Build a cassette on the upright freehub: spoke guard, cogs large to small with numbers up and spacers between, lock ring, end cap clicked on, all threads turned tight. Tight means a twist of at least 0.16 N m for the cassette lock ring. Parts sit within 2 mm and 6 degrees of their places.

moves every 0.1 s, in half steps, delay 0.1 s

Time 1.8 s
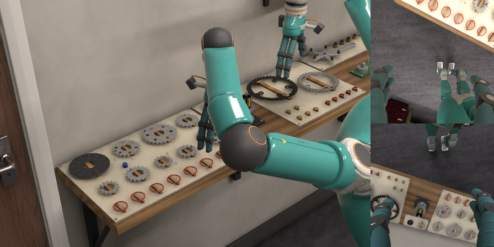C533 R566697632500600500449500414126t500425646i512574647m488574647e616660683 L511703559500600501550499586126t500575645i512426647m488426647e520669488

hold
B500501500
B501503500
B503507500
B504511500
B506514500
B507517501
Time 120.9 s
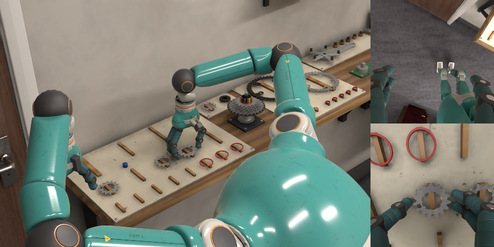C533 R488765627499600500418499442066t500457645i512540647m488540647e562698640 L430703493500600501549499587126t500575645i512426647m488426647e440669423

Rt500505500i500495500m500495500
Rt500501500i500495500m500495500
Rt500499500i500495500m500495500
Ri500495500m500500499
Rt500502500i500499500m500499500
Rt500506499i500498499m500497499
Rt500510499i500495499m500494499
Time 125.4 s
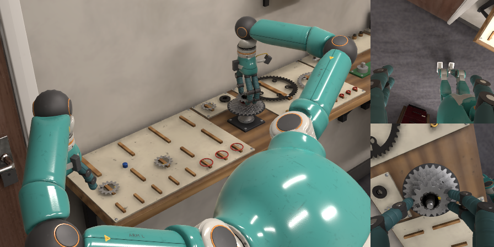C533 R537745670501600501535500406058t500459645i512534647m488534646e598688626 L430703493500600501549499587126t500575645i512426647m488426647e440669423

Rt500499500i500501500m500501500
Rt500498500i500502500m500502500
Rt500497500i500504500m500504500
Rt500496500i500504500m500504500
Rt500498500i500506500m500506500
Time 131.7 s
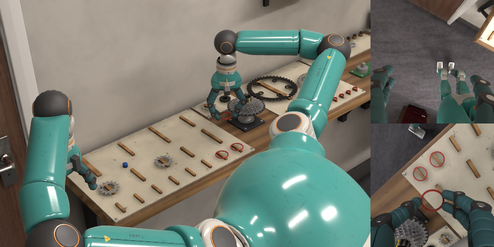C533 R520741641498600498400498497034t500473645i512524647m488523646e594687628 L430704493500600501549499587126t500575645i512426647m488426647e440669423

R553474592500500500500
R553486592500500500500
R552498590
R547510584
R529526553
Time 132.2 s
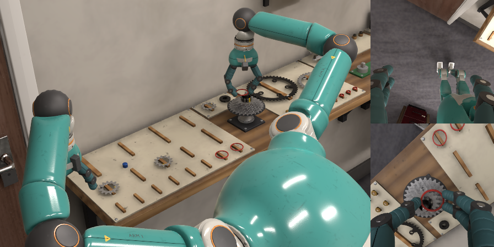C533 R535736666498600497400498496034t500473645i512524647m488523646e597686626 L430703493500600501549499587126t500575645i512426647m488426647e440669423

R512538521
R502526504
R500508500
hold
Ri500493498m500495499
R499502498
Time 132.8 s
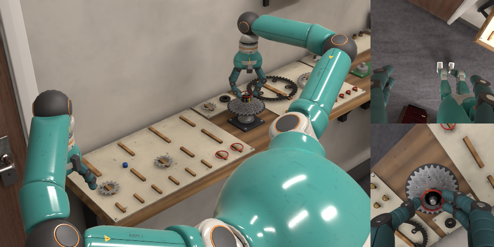C533 R538742671498600498400498496034t500473645i512524647m488523646e597686626 L430703493500600501549499587126t500575645i512426647m488426647e440669423

R498506501498500501500
R498510501497500499500
R500512500
R500514500t500505499i500495499m500496499
Rt500502500i500498500m500499500
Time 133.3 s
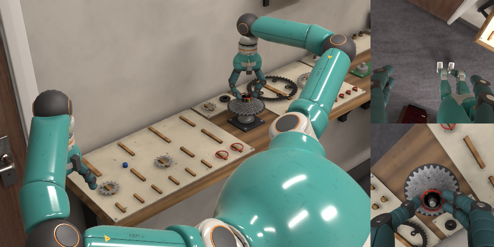C533 R537744671498600497400498496034t500473645i512524647m488524647e597686626 L430703493500600501549499587126t500575645i512426647m488426647e440669423

Rt500499500i500501500m500501500
Rt500498500i500502500m500502500
Rt500497500i500503500m500503500
R500500500t500496500i500504500m500504500
Rt500498500i500504500m500504500
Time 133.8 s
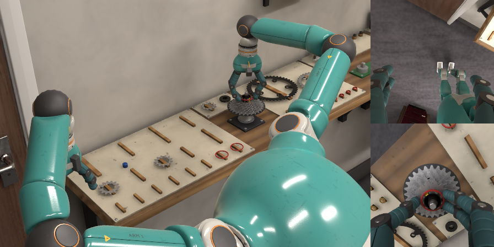C533 R538745671498600497400498496038t500471646i512526647m488526647e597686626 L430703493500600501549499587126t500575645i512426647m488426647e440669423

hold
Rm500502500
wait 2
R500474500t500493500i500508500m500508500
R496452495t500489500i500512500m500512500
R471454476500492500500
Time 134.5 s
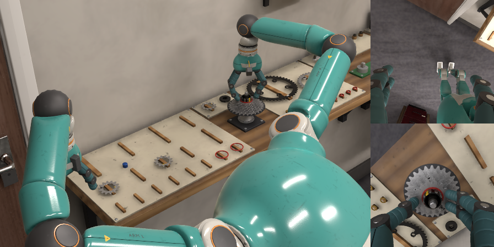C533 R537743671498600497400498496046t500468646i512531647m488531647e597686626 L430703493500600501549499587126t500575645i512426647m488426647e440669423

R444468455500486500500
R429484442500482500500
R422496435500480500500
R421504433500478500500t500499500
R422508435500478500500
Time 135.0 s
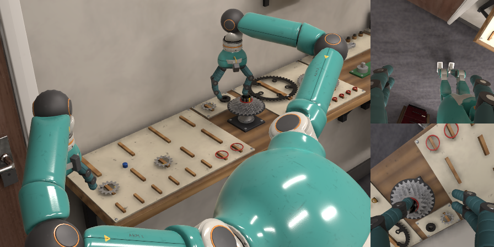C533 R523735659499600497401498483067t500458646i512541647m488541647e591687630 L430703493500600501549499587126t500575645i512426647m488426647e440669423

R422512435500480500500
R420516436501480502500
R420518436501478502500
R422516435498478501500e431510518
R422518435500480500500
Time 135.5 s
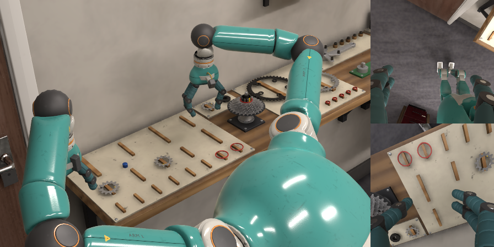C533 R501739641499600498407498463067t500457646i512541647m488541647e575691637 L430703493500600501549499587126t500575645i512426647m488426647e440669423

R422516435501480502500
R422520435501480502500
R420518436501478502500
R419518434500478500500
R422518435500480500500e409510489
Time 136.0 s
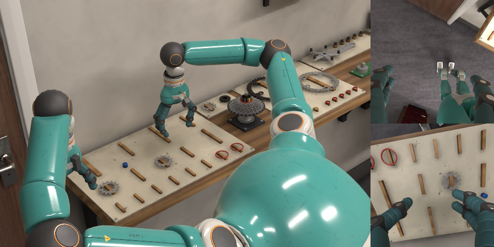C533 R479744623499600498416498446067t500457646i512541647m488541647e552695639 L430703493500600501549499587126t500575645i512426647m488426647e440669423

R423518434501480502500e413506483
R422516435501480502500
R422518435498480501500
R422520435500478500500
R422518435501478502500
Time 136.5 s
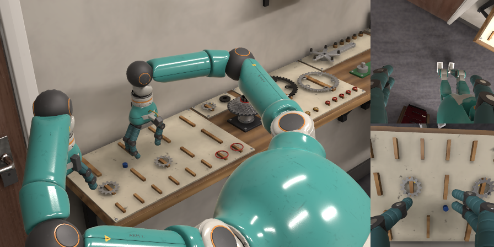C533 R457748605500600498428498431067t500457646i512541647m488541647e526699634 L430703493500600501549499587126t500575645i512426647m488426647e440669423

R422518435501480502500
R422520437501480502500e423510447
R429522440501480502500e431506446
R450528459501486502500
R474534477
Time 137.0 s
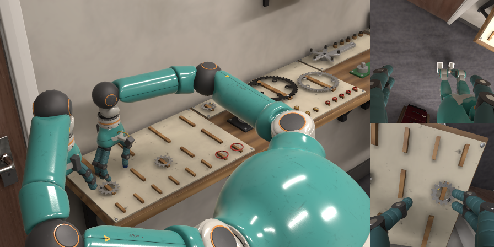C533 R436754588500600499443499418067t500457646i512541647m488541647e503702621 L429703493500600501549499587126t500575645i512426647m488426647e440669423

R490524493498498501500
hold
R500500500
hold
hold
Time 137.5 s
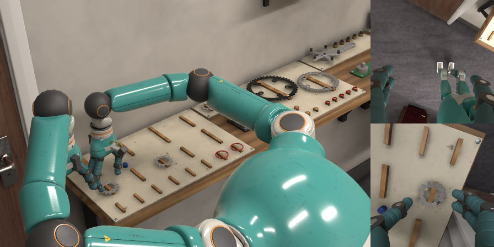C533 R433759585499600498446498416067t500457646i512541647m488541647e500705618 L430703493500600501549499587126t500575645i512426647m488426647e440669423

hold
R500518500
R497534499500498500500
R497534499
R498522501
R500512500
